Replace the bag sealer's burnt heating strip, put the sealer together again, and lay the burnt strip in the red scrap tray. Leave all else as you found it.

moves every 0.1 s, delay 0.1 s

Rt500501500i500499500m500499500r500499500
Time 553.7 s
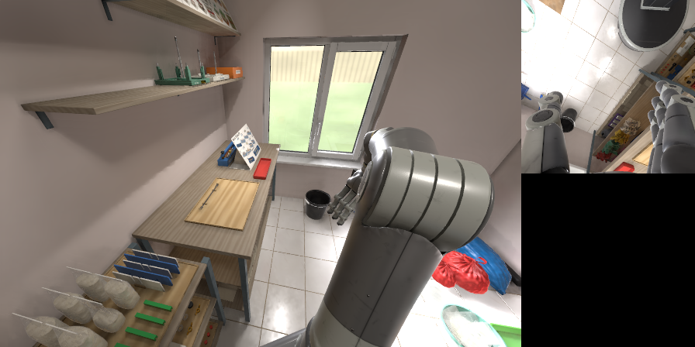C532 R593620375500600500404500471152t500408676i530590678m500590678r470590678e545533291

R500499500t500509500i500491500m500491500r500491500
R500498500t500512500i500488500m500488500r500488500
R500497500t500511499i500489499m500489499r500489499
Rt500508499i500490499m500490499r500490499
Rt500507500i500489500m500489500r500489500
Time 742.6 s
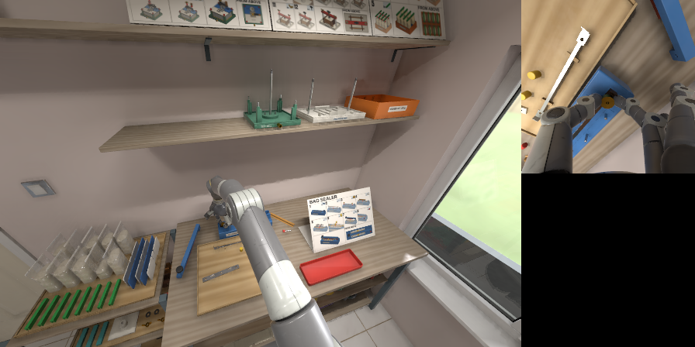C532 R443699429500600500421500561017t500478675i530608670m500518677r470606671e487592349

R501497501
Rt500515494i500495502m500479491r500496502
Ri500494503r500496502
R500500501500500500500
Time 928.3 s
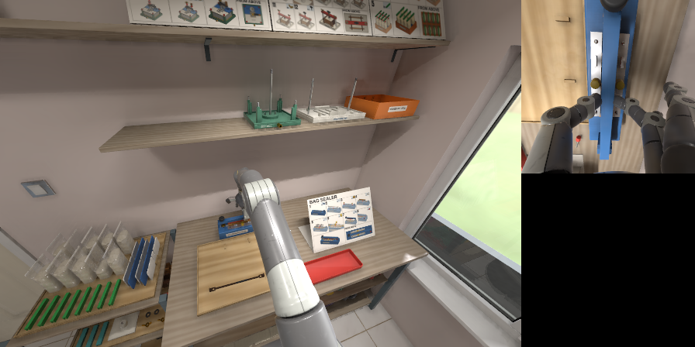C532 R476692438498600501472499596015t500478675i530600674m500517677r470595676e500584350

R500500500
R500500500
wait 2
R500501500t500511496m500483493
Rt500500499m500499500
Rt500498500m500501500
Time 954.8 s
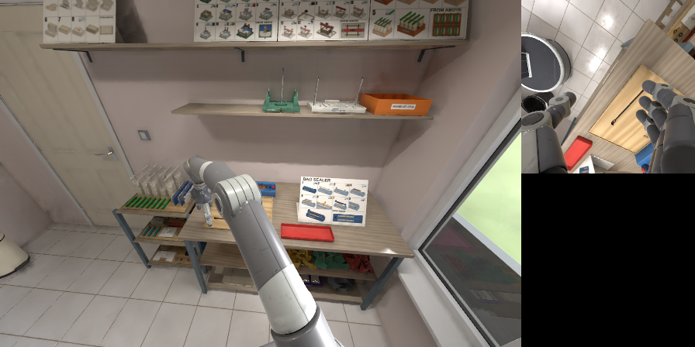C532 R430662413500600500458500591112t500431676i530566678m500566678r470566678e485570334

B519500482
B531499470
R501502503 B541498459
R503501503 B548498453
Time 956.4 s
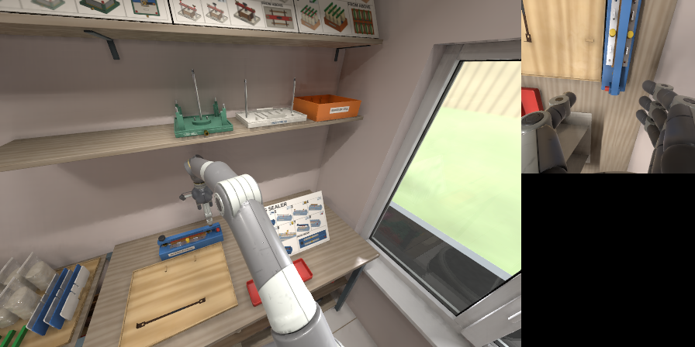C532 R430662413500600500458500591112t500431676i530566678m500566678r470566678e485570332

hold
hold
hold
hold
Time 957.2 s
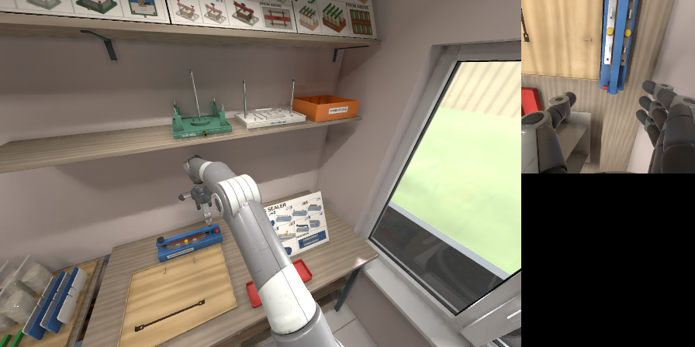C532 R428664412500600500458500591112t500431676i530566678m500566678r470566678e483572334

R467524492502502501500
R464527491
R462529491502501501500
R462530491503501501500
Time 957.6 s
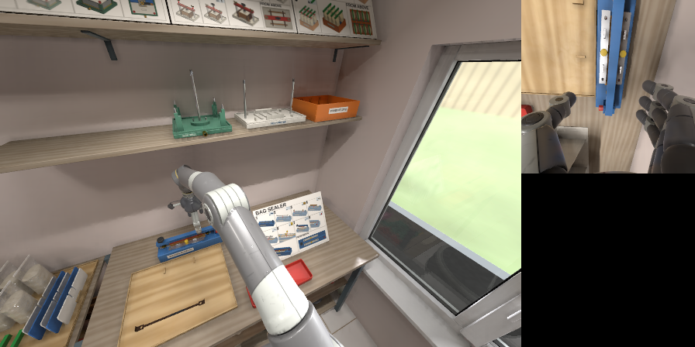C532 R414674409500600502459498591112t500431676i530566678m500566678r470566678e477578335

R469531492502501501500
R477533495502501501500
R487531498
R495525499
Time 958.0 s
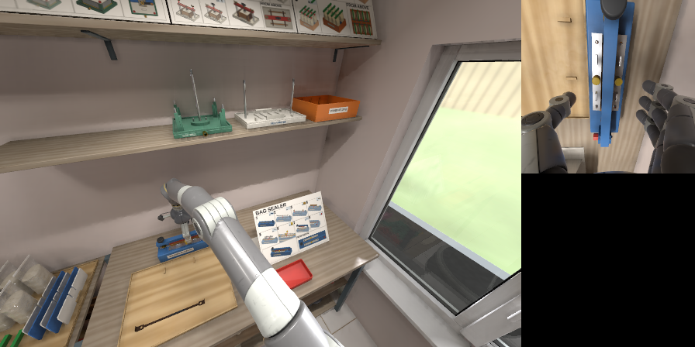C532 R402688406499600504461496592112t500431676i530566678m500566678r470566678e468590334

R499513499
hold
R500499500500500501500
hold
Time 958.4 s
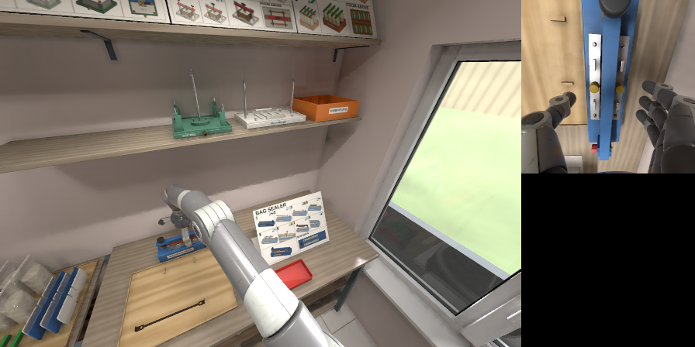C532 R401693406499600505461495592112t500431676i530566678m500566678r470566678e467593335

hold
R500510500t500503500i500499500m500499500r500499500
R500520500500500501500t500510500i500496500m500495500r500496500
R500525500t500503500i500499500m500499500r500499500
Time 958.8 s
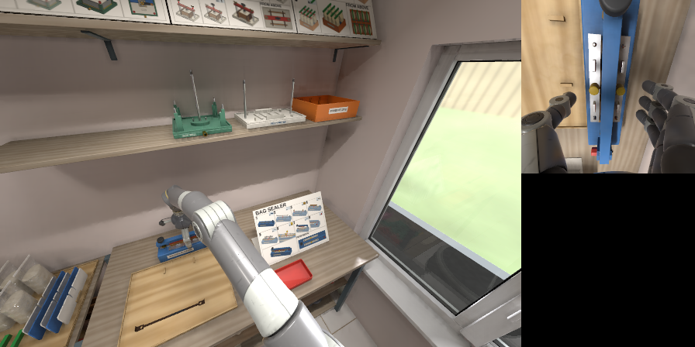C532 R401696406498600505461495592110t500432676i530566678m500566678r470566678e467594335

R500523500t500510500i500495500m500495500r500495500
R500521500t500498500i500499500m500499500r500499500
R500520500t500502500i500497500m500496500r500497500
R500512500t500496500i500501500m500501500r500501500
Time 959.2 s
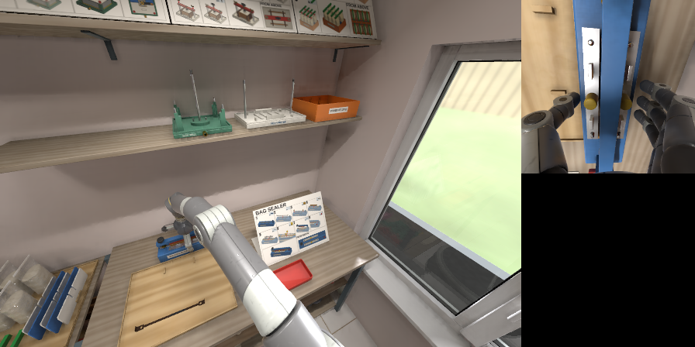C532 R401707406498600504461495592100t500438676i530562678m500562678r470562678e466599337

R500503500m500501500
Ri500501500r500501500
R501500500t500504500i500496500m500495500r500496500
Rt500512500i500488500m500488500r500489500
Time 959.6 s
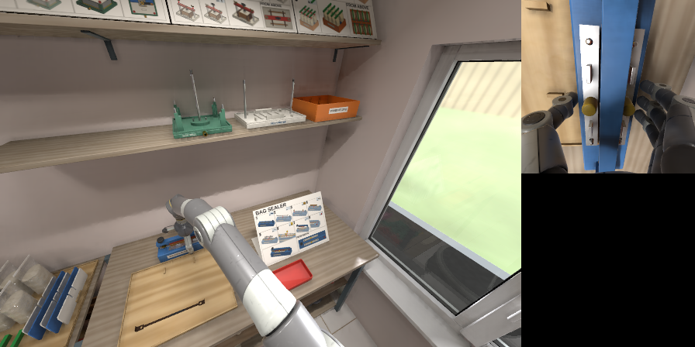C532 R401708406497600505461495592103t500436676i530563678m500562678r470562678e466601337

Rt500512500i500488500m500488500r500488500
Ri500489500m500495500r500489500
Rt500494500i500499500r500495500
Rt500506500i500495500m500494500
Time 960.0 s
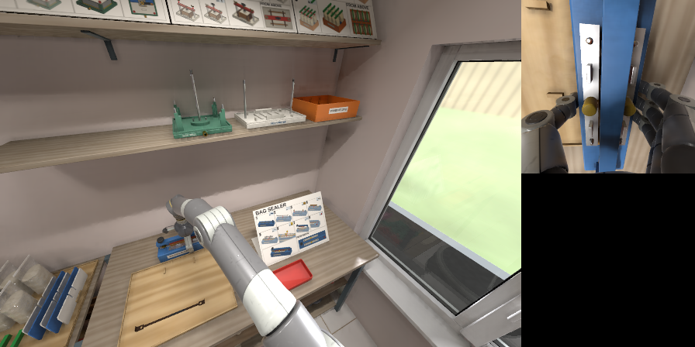C532 R401709406497600505461495592087t500442676i530552678m500553678r470552678e466601337

Rt500520498i500490499m500488499r500491499
Rt500531496i500485498m500484498r500486498
Rr500486498
Rt500532495i500481498m500480498r500481498
Rr500482498
Ri500482498
Rt500531495m500481498
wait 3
Rt500530496i500483498m500482498r500483498
R505499502
R510499504
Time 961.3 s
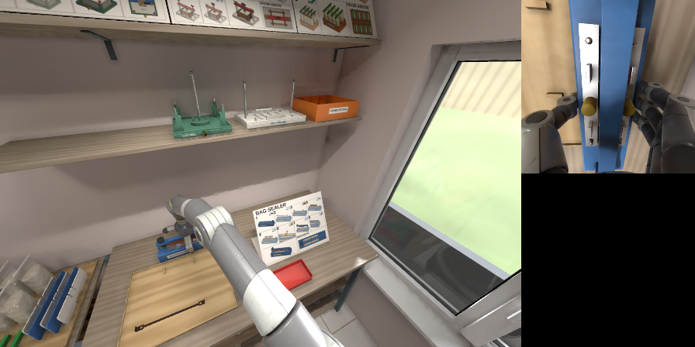C532 R401709406497600504461495592084t500443676i530551678m500550678r470551678e466601337

R515499506
R521499509
R526499512
R529499514
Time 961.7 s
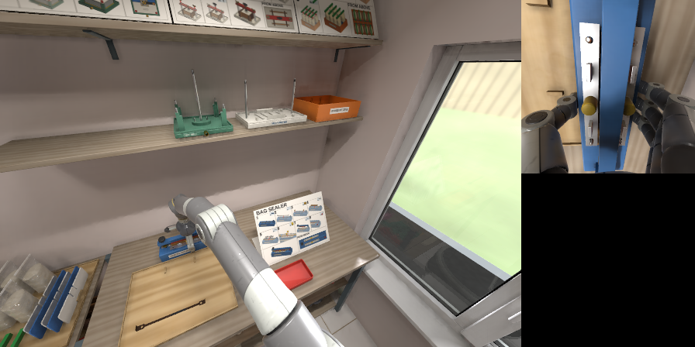C532 R404709407497600504461495592084t500444676i530551678m500551678r470551678e468599338

R530500515
R529500515
R529500515
R530500516
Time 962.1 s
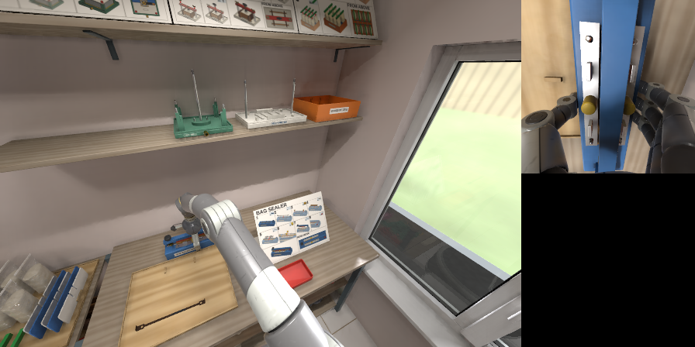C532 R410709410496600504461495592084t500443676i530551678m500550678r470550678e472596340

R531500516
R529500515
R527500514
R527500514
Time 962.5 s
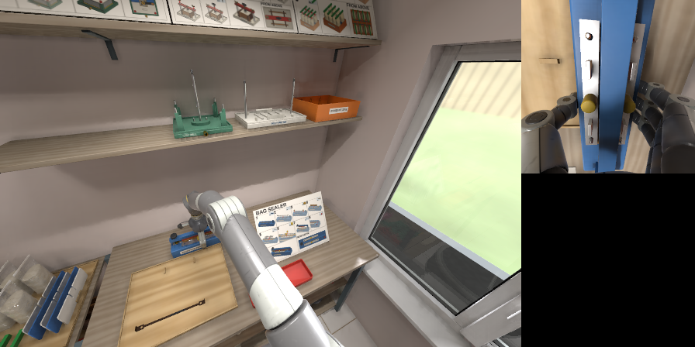C532 R417709413496600504461495592084t500443676i530551678m500550678r470550678e476594342

R529500515
R530500516
R530500515
R529500515
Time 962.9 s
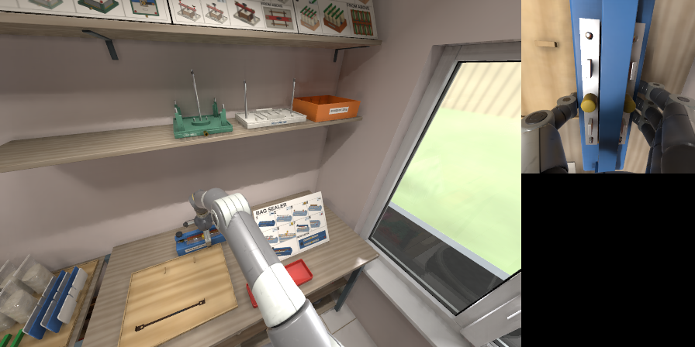C532 R424709416496600504461495592084t500443676i530550678m500550678r470550678e479593344

R529500515
R529500515
R529500514
R529500514
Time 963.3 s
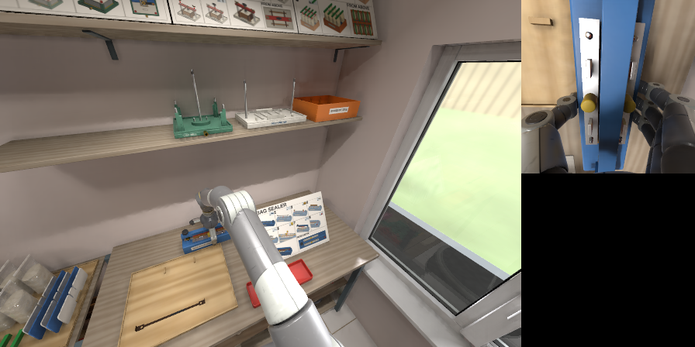C532 R430709419496600504461495592084t500443676i530551678m500550678r470550678e482591345

R530500514
R530500515
R526500513
R523500512
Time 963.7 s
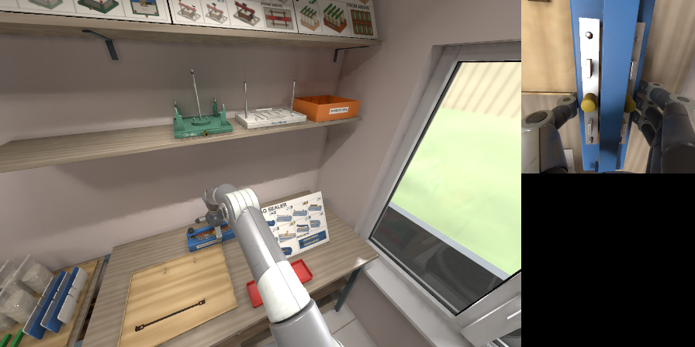C532 R437709422496600504461495592084t500443676i530551678m500550678r470550678e486590347

R515500508
R509500505
R503500502
hold
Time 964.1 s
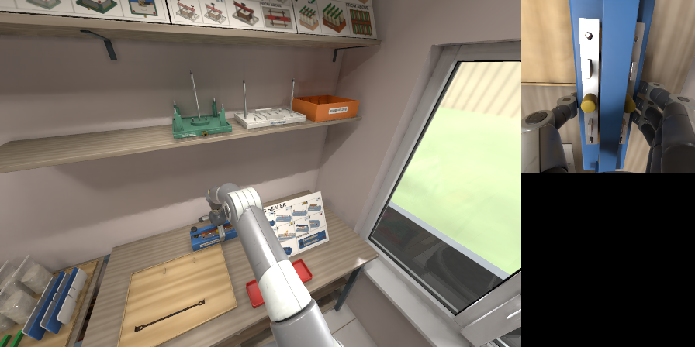C532 R439709423497600504461495592084t500443676i530550678m500550678r470550678e486590347

R503500502501500500500
hold
R502500502
hold
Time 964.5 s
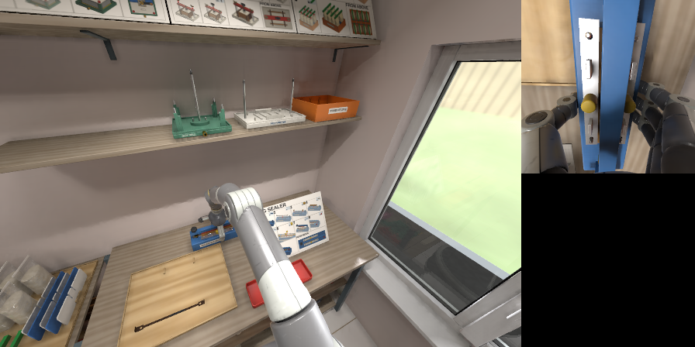C532 R439709423497600504461495592084t500443676i530550678m500550678r470550678e487590347

R503500502
R506500504
R512500506
R518500509
R524500511
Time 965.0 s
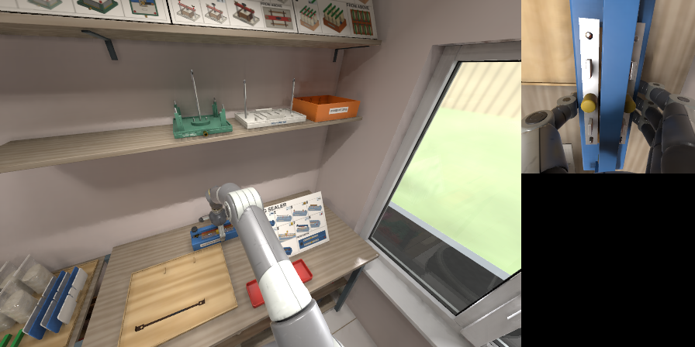C532 R441709424496600504461495592084t500443676i530551678m500550678r470550678e488590348

R529500514
R532500515
R532500515
R532500515
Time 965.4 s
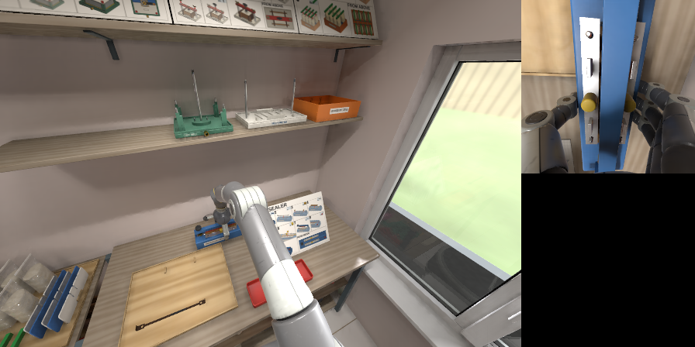C532 R447709426496600504461495592084t500443676i530551678m500550678r470550678e492589350

R531500514
R530500514
R531500514
R532500515
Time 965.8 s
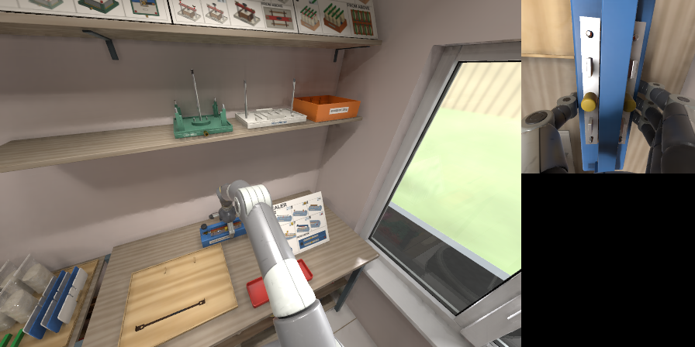C532 R453709429496600504461495592084t500443676i530551678m500550678r470550678e495589351

R533500515
R531500514
R530500513
R530500514
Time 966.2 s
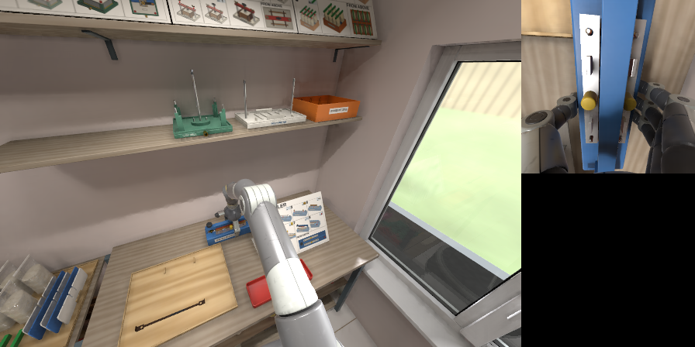C532 R460709432496600504461495592084t500443676i530551678m500550678r470550678e498589352

R532500515
R532500514
R531500514
R531500513
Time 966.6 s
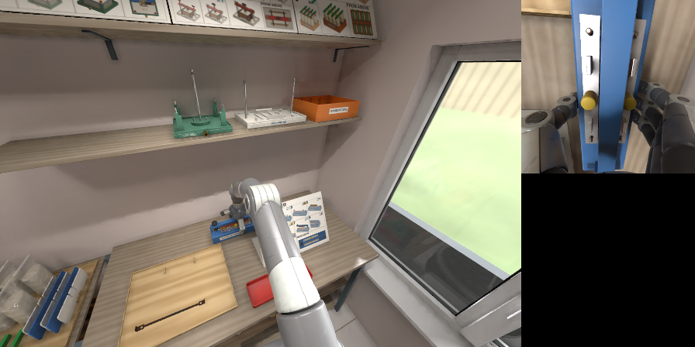C532 R467709435495600504461495592084t500443676i530551678m500550678r470550678e502590354

R531500513
R531500513
R532500513
R533500514
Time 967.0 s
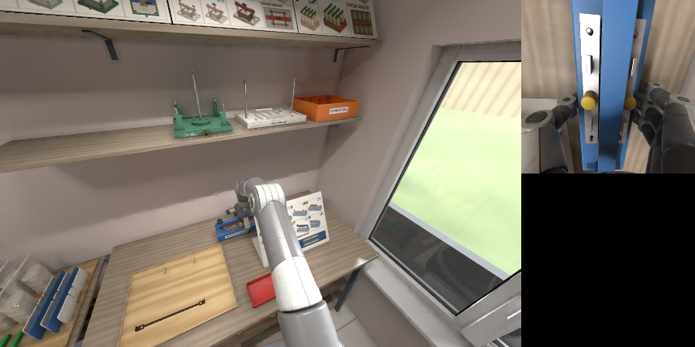C532 R474709438495600503461495592084t500443676i530551678m500550678r470550678e507591355

R533500514
R532500513
R533500513502499498500
R533500513
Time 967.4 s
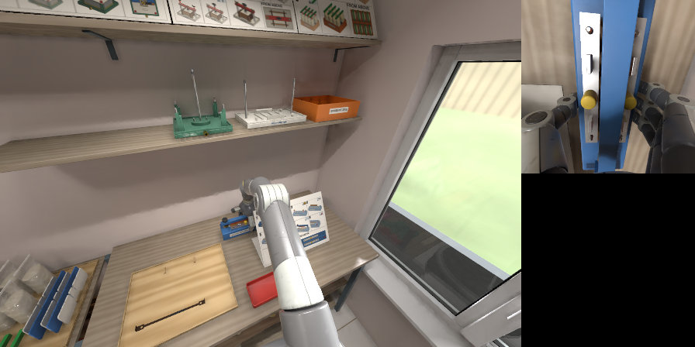C532 R481709441495600504461495592084t500443676i530551678m500550678r470550678e509591356

R533500512
R532500512
R533500513
R533500512
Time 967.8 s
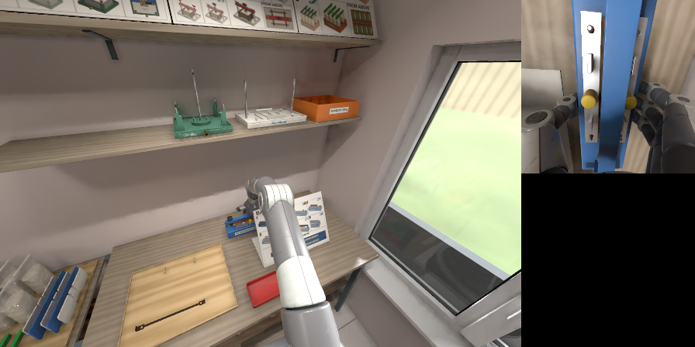C532 R489709444496600504460495592084t500443676i530551678m500551678r470550678e514593358

R533500512
R534500513
R534500513
R534500512
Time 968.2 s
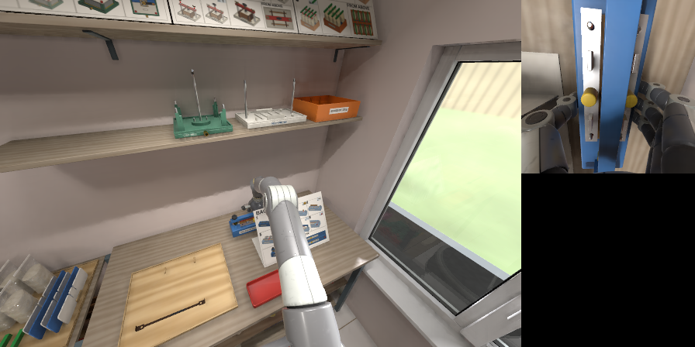C532 R495709447496600504460495592084t500443676i530551678m500550678r470550678e517594359

R533500512
R533500512
R533500512501499498500
R534500512
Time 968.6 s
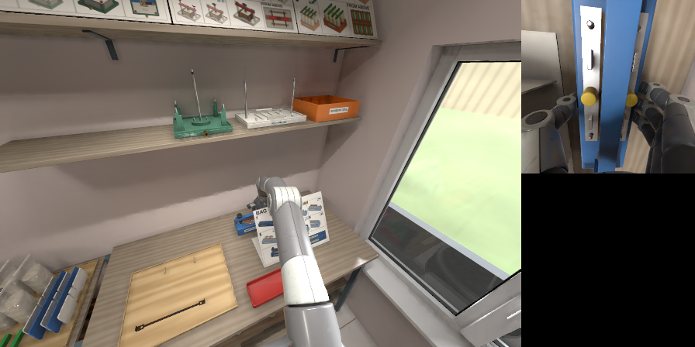C532 R502709450495600504460495592084t500443676i530551678m500551678r470550678e520596360

R534500512
R532500511
R532500511
R532500511
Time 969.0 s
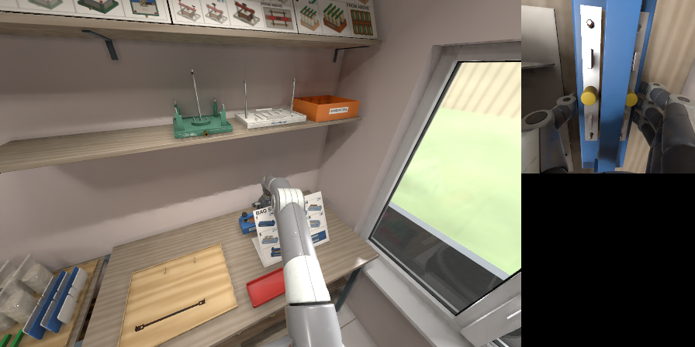C532 R509709453496600504459495591084t500443676i530551678m500550678r470550678e524599361

R530500510
R523500508
R516500504
R510500502
